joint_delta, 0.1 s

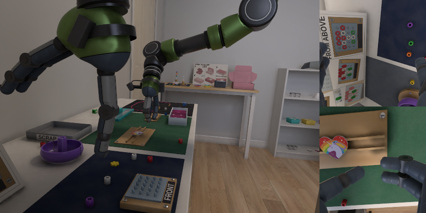R joints 7 3 71 39 -84 72, 446 -199 40, 0 -1 -100, 5 -100 1, 21, tips 0 -19 130, 12 19 131, -12 19 131. L joints 8 -9 105 -2 -105 -8, 451 265 162, 50 0 -87, -87 0 -50, 126, tips 0 75 145, 12 -74 147, -12 -74 147. Torso joints 832. Base. Camera 257 520 233, 21 -96 -19, -97 -22 4

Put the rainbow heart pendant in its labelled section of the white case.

R426535458520556552501t500500500i500500500m500500500 B500500500
